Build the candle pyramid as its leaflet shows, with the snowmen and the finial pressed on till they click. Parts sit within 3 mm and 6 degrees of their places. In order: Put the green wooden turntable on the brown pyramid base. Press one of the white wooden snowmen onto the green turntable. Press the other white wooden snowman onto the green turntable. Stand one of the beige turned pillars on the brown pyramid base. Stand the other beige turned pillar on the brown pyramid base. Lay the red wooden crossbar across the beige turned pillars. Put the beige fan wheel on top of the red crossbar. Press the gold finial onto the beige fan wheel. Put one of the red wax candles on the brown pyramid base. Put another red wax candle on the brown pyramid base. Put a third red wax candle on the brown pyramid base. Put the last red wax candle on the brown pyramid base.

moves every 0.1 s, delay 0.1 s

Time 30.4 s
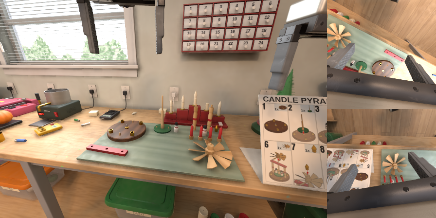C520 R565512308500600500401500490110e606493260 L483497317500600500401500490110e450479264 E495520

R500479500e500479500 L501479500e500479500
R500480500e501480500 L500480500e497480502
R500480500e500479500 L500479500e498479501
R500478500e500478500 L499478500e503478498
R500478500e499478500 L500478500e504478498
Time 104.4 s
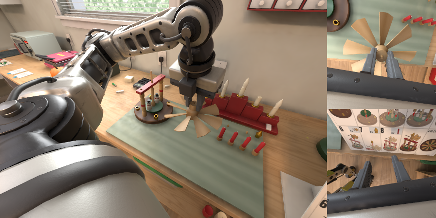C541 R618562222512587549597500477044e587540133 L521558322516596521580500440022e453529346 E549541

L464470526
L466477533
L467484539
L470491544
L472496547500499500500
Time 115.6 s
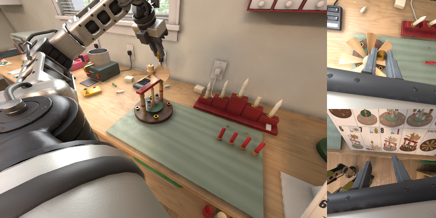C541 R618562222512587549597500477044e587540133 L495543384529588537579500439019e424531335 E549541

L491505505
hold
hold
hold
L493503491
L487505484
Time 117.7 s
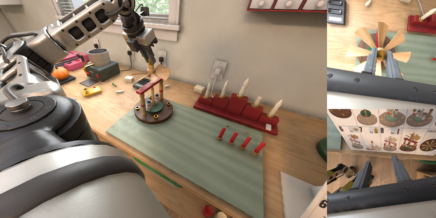C541 R618562222512587549597500477044e587540133 L487549381528588537579500439019e415531327 E549541

L500499500
hold
hold
hold
L499499500
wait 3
L500503500
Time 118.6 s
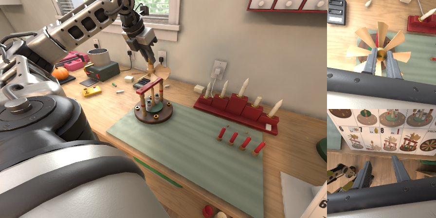C541 R618562222512587549597500477044e587540133 L487548381529588537579500439019e415531327 E549541

L500505500500500500521
hold
hold
hold
L500498499
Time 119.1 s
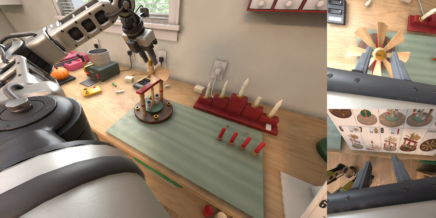C541 R618562222512587549597500477044e587540133 L487550381529588537579500439040e415531327 E549541

L496487494
L495477487501500500494
L507481479503499498500
L523494473505498497500
L536507472506498496500
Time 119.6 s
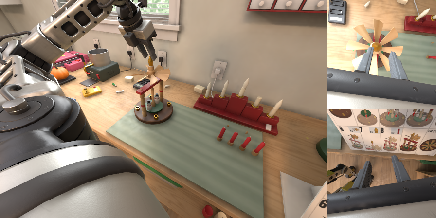C541 R618562222512587549597500477044e587540133 L489543374530587540580500440034e415530327 E549541

L542516474507497496500
L543521475507497496500
L543521474507497495500
Re501500500 L543521474507497495500e530503520
L544520474508497495500
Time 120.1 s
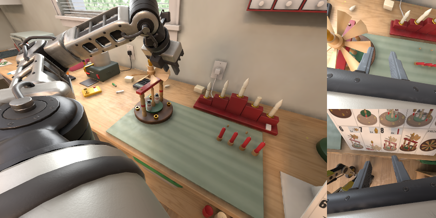C541 R618562222512587548597500477044e587540133 L511552360533578553583502445034e422532333 E549541

L544519474508498495500
L543521474507498496500
L542520474507497496500
L542520474507497495500
L543520474507497495500e565513507
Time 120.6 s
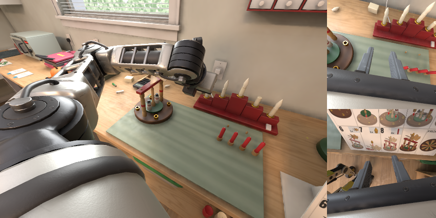C541 R618562222512587548597500477044e587540133 L534562347536567565586503449034e448536345 E549541

L543520474507497496500e566504502
L543520473507497496500e566493497
L542520473508497495500e566489490
L542519474508497495500e566486483
L543519473507497496500e566485476
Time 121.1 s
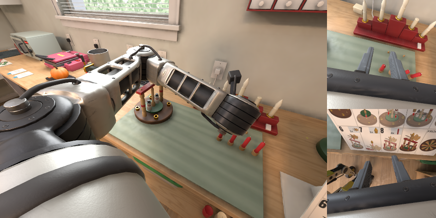C541 R618562223512587548597500477044e587540133 L556573333537554575589502455034e483537345 E549541

L543519473507497496500e562486470
L542519473507498496500e558488463
L541520473507498496500e554490457
L541519474507498496500e550493451
L536516477506498496500e541495452
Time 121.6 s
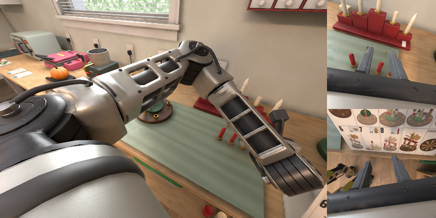C541 R618562222512587548597500476044e587540133 L579583319536540584592501460034e516530327 E549541

L527513482504499497500e528500462
L515507489502500498500e513505481
Le504503494
L500500500499500500500
hold
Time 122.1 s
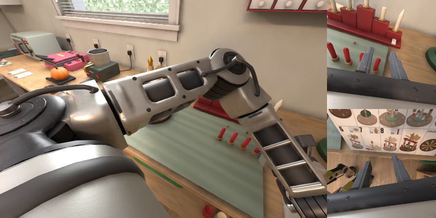C541 R618562222512587548597500477044e587540133 L589588313536534587592500462034e529530311 E549541

hold
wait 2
L500501500
L501501501
hold
L500500500
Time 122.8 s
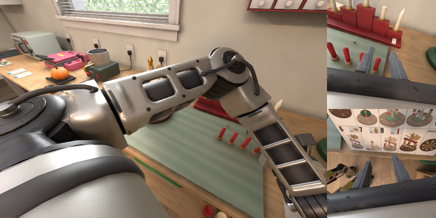C541 R618562222512587549597500477044e587540133 L589588313536534587592500462034e529530312 E549541

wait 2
L501511504
L503522508
L504530511
L505531511
L504526509
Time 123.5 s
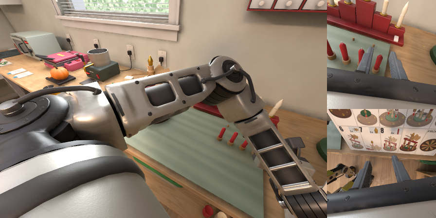C541 R618562222512587549597500477044e587540133 L590596316536534587592500462034e529535311 E549541

L503519506
L501510503
L500504501
hold
L500500500500500500466
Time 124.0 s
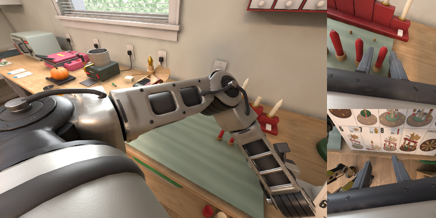C541 R618562222512587549597500477044e587540133 L591604319536534587592500462034e529541310 E549541

hold
hold
hold
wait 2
L500486500
L499473502
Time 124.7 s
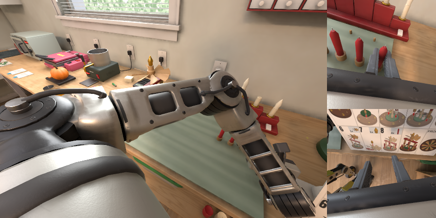C541 R618562222512587549597500477044e587540133 L591604319536534587592500462012e529541310 E549541

L493467512500497500500
L486469523500494500500
L479474535500492500500
L474481542500490500500e480481524
L472485546500489500500
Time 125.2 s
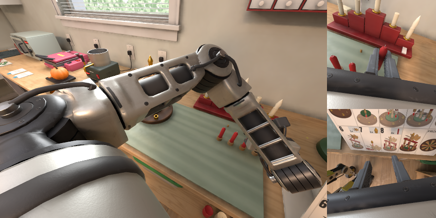C541 R618562222512587549597500477044e587540133 L584588330528534589595500470012e524531319 E549541

L472485546501489500500
L471485546501489500500
L471485545500489500500
L469486544500489500500
L466489542500489500500e473489517
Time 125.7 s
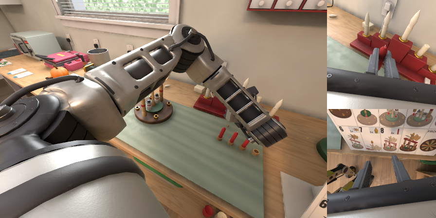C541 R618562222512587549597500477044e587540133 L569580354510534593599500489012e511523331 E549541

L461494538500489500500e474492515
L456499533500488500500
L451504528500488501500
L449507523500489501500
L449509521500489500500
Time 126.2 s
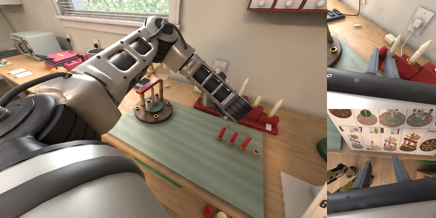C541 R618562222512587549597500477044e587540133 L546579372490534593599500510012e496520340 E549541

L449509521500489500500e471502510
L448509521500489500500e468500509
L448509521500489500500
L449509521500489500500
L452510519500490500500
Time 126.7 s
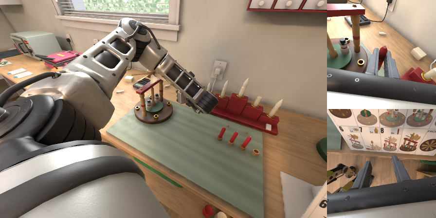C541 R618562222512587549597500477044e587540133 L518584383472534590596500530012e479522345 E549541

L467516513500493500500
L483522506500496500500
L494516502
hold
L500500500500500500500
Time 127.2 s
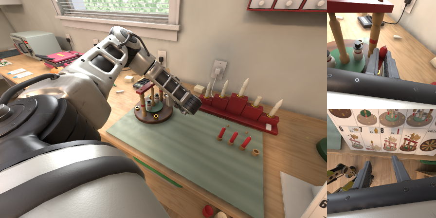C541 R618562222512587549597500477044e587540133 L506592388464534587592500538012e470527347 E549541

hold
hold
L500504499
L500507499
L500508500
L500507500
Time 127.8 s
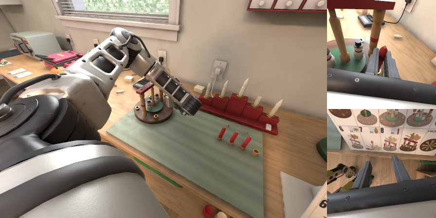C541 R618562222512587549597500477044e587540133 L506593388464534587592500538012e471528347 E549541

L500508500
L500508500e498511501
Re499497498 L500505500e498508501
hold
hold
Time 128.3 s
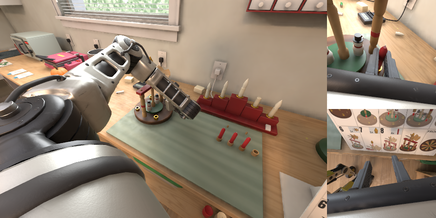C541 R618563222512587549597500477044e587539132 L506598388464534587592500538012e471532347 E549541

hold
L500505500
L500509500500500500521
L500507500
hold
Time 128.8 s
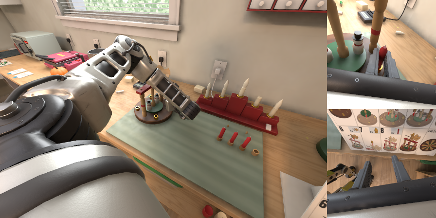C541 R618562222512587549597500477044e587539132 L506599388464534587592500538021e472532347 E549541

L500500500
L501500498
L507499487498502500500
L513499473496504499500
L519497461495506499500
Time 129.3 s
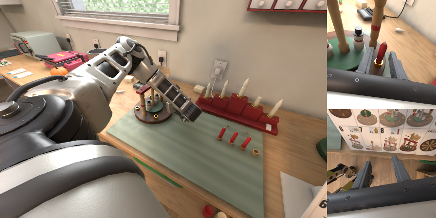C541 R618562222512587548597500477044e587539132 L508599384466536587593500536033e473532347 E549541

L522497454495507499500
Re500501500 L523497451494507498500e520498497
L523498450494507498500
L524497450494508499500
L524497450494508499500
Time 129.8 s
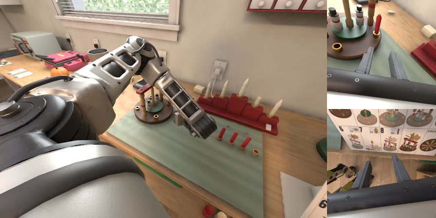C541 R618562222512587548597500477044e587539132 L520598359479546586597500524033e481532346 E549541

L527497452494507499500
L531497455493507499500e533502489
L538497460493508499500e537495484
L543497465493508499500e538489481
L546497470493507500500e536488479
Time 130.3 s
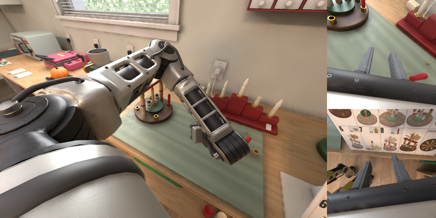C541 R618562222512587548597500477044e587539132 L537596335492556583600500509033e497533340 E549541

L548497472494507500500e535484477
Re500500500 L549496473494508500500e532488476
L550497473494508500500e527494477
L549498473493508500500
L548496474493508499500
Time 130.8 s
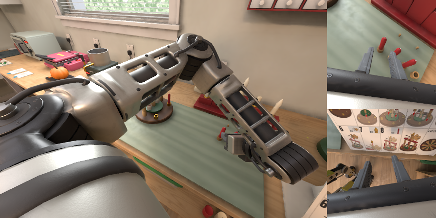C541 R618561222512587549597500477044e587539133 L562594321502565576600501496033e515527328 E549541

L540497478494507499500
L531498483496505500500
L518499490498503500500
hold
hold
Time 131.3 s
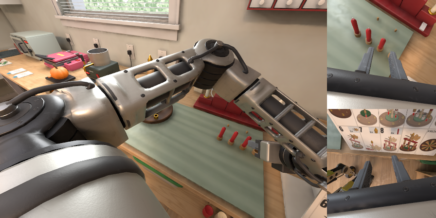C541 R618561223512587549597500477044e587539133 L579592312509571570599501487033e524528319 E549541

hold
L501508509
L503517518
L503523524
L503523524
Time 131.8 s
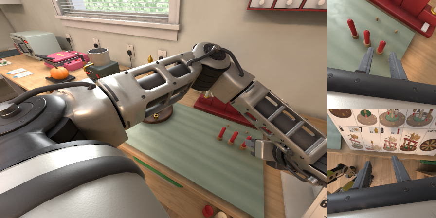C541 R618561222512587549597500477044e587539133 L579597316509571570599500487033e523530320 E549541

L502520520
L502514514
L501507508
hold
L500500500
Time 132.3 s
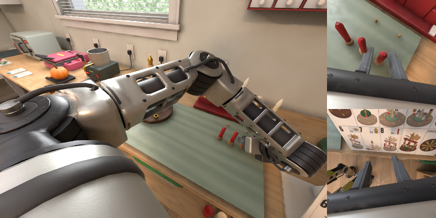C541 R618561222512587549597500477044e587539133 L580605324509571570599500487033e522534322 E549541

L500500499500500500466
hold
hold
hold
hold
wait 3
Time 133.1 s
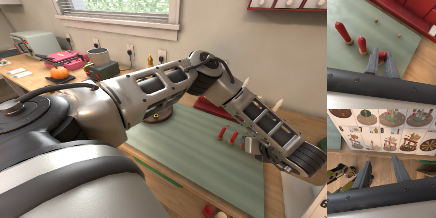C541 R618561222512587549597500477044e587539133 L580605324509571570599500487013e522534322 E549541

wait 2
L500487500
L498474501
L487469502500499500500
L473474504500497500500
L459484506500495500500e477482520
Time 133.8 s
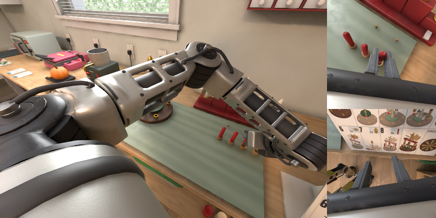C541 R618561223512587549597500477044e587539133 L577595325509571570599500488013e517527327 E549541

L450493507500494500500
L446497507500493500500
L445498507500493501500
L445498508500493501500
L445498508500493501500
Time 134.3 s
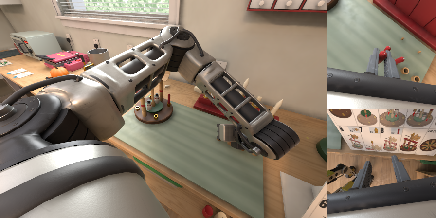C541 R618562222512587549597500477044e587540133 L553592328503571571600499497013e505524335 E549541

L445498509500493500500
L446498511500494500500
L448498517500494501500e456495513
L450497523500493501500e451494510
L454497529500493500500
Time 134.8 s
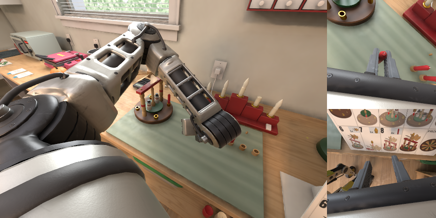C541 R618562222512587549597500477044e587540133 L525591333495571570600500508013e484523344 E549541

L458497534500493500500
L460496537501494501500
L461496537501494501500
L462497537500494500500
L464499535500494500500e442520484
